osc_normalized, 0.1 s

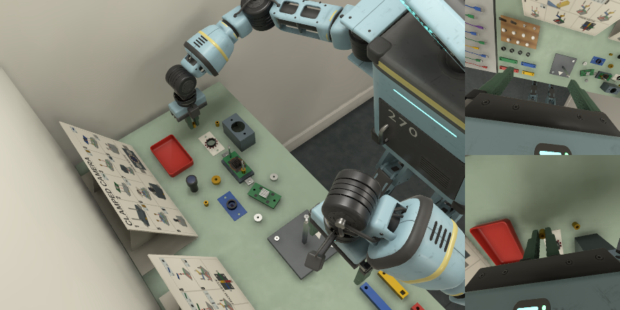R 428 -579 56, 0 1 -100, -100 0 0, 13. L 485 116 405, 0 0 -100, 0 -100 0, 110. Base. Camera 761 294 1208, -26 -50 -83, -81 58 -9

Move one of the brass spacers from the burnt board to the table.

[-0.001, -0.006, -0.057, 0.000, 0.000, 0.000, 1.00, 0.000, 0.000, 0.000, 0.000, 0.000, 0.000, -1.00, 0.000, 0.000, 0.000]
